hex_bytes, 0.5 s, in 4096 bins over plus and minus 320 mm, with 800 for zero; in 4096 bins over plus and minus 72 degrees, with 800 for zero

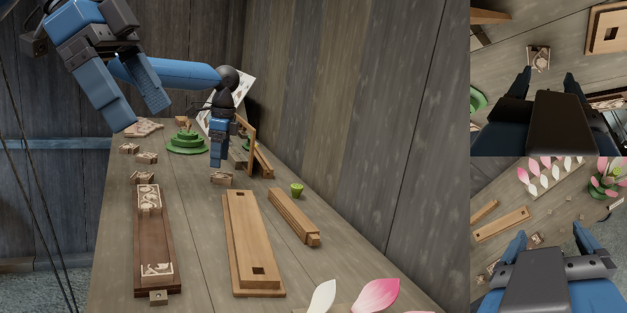R -102 94 433, 56 82 -10, -18 0 -98, 94. L -17 345 1006, -1 100 0, -23 0 -97, 68. Base. Camera 423, 3 31 95, 100 -8 0

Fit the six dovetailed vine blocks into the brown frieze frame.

80080080080080080000083277C8758047FF76B476800800800
